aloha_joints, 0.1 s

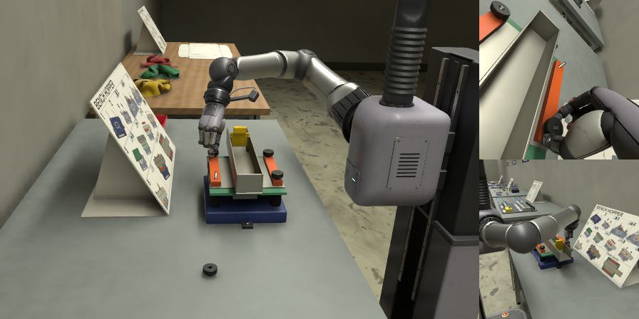R joints 143 74 47 118 -56 -60 -34, 413 -170 108, -1 -1 -100, 38 93 -2, 8, tips 11 26 103, 13 57 105, 6 36 58, -8 34 52. Torso joints 635. Base. Camera 476 884 522, -11 -92 -38, -99 10 4
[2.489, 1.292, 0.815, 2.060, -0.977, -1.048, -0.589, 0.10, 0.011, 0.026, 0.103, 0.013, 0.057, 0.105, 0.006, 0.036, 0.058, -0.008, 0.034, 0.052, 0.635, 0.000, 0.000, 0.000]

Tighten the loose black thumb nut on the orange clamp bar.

[2.655, 1.356, 0.719, 2.281, -1.457, -0.997, 0.299, 0.00, 0.017, 0.056, 0.089, 0.018, 0.024, 0.089, 0.006, 0.036, 0.055, -0.008, 0.034, 0.051, 0.635, 0.000, 0.000, 0.000]
